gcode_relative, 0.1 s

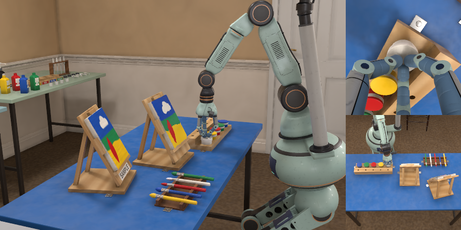R 327 -3 64, 0 0 -100, 97 -25 0, 4, tips 0 -10 146, 9 5 146, -9 5 146. Base. Camera 266 1743 608, 12 -96 -25, -99 -12 -1

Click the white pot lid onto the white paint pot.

G91 G1 X0.3 Y0.0 Z-0.4 A0.0 B0.0 C0.0 S5.0
M100 (index) -1.0 -0.2 -1.4
M100 (middle) 1.4 -0.3 -1.5
